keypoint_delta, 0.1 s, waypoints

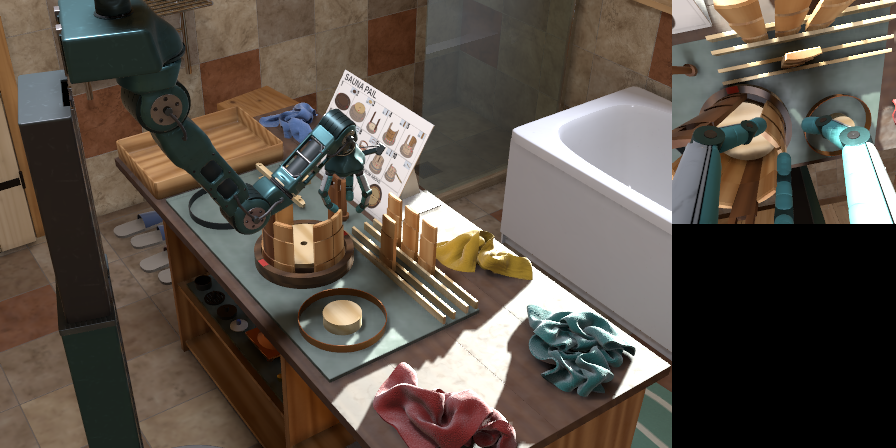R 16 1131 1744, 6 100 -4, -13 -4 -99, 48, tips 0 -32 152, 28 16 153, -28 16 152. Base. Camera 2184, -1 56 83, 100 1 0

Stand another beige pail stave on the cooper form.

R581500488522498503472504509t500500500i501500500m500500500 B500500500
